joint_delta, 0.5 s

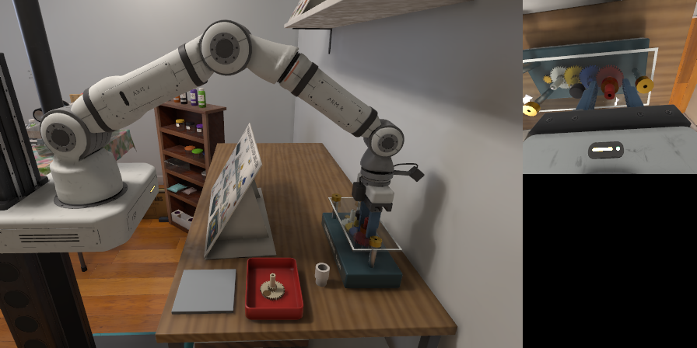R joints 7 58 66 0 56 -6, 741 -80 917, -1 0 -100, -2 -100 0, 44. Torso joints 568. Base. Camera 459 -706 1324, 4 92 -39, 100 -4 1

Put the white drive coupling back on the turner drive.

R507421566501512458500 B500500500
